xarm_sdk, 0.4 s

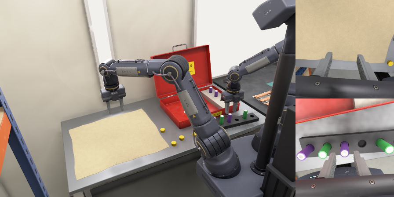R 306 -95 98, 0 0 -100, -11 -99 0, 36. L 422 514 225, 0 0 -100, -1 -100 0, 50. Base. Camera -533 676 826, 82 -28 -50, -37 -93 -8
right.set_servo_cartesian([306.3, -95.5, 97.9, 179.9, 0.0, -6.1])
right.set_gripper_position(277)
left.set_servo_cartesian([421.6, 514.5, 225.1, 179.8, 0.0, -0.6])
left.set_gripper_position(390)
base.move(0.0, 0.0, 0.0)

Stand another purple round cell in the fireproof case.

right.set_servo_cartesian([306.3, -94.8, 65.1, 180.4, 0.1, -6.1])
right.set_gripper_position(0)
left.set_servo_cartesian([421.6, 514.4, 225.1, 179.8, 0.0, -0.6])
